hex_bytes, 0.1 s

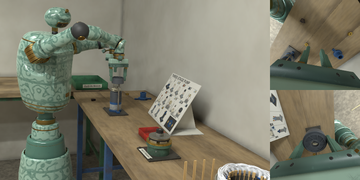R -86 331 1884, 0 100 -1, -93 0 -37, 73. L -140 339 2253, 0 100 0, 68 0 74, 34. Base. Camera 1412, 1 20 98, 100 -5 0

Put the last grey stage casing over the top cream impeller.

7547BF7EE7F6800823640800800800800800800B0E800800800
